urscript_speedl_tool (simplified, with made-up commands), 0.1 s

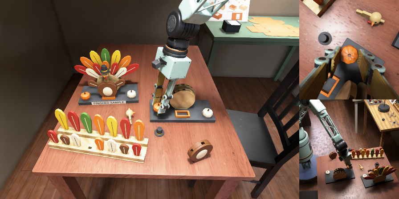R 52 531 582, -18 98 -9, -42 1 91, 44. Base. Camera 616, 1 65 76, 100 -2 0

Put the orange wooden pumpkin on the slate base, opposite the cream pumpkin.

speedl(in_tool([0.000, 0.000, 0.000, 0.00, 0.00, 0.00]), a=5)
rq_move(207)
set_base([0.000, 0.000, 0.00])
